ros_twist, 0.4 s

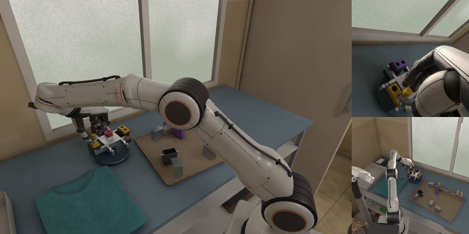R 786 -21 160, 0 -8 -100, 23 -97 8, 23, tips 21 44 177, 34 89 178, 9 89 178, -14 57 93, -31 57 83. Base. Camera 121 467 709, 42 -74 -52, -87 -50 1

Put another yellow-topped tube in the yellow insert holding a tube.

twist: {linear: {x: -0.013, y: -0.032, z: 0.078}, angular: {x: 0.00, y: 0.00, z: 0.00}}
gripper: {position: 0.023}
thumb: {thumb_x: 0.000, thumb_y: 0.000, thumb_z: 0.000}
index: {index_x: 0.000, index_y: 0.000, index_z: 0.000}
middle: {middle_x: 0.000, middle_y: 0.000, middle_z: 0.000}
ring: {ring_x: 0.000, ring_y: 0.000, ring_z: 0.000}
little: {little_x: 0.002, little_y: -0.003, little_z: 0.002}
cmd_vel: {linear: {x: 0.000, y: 0.000}, angular: {z: 0.000}}
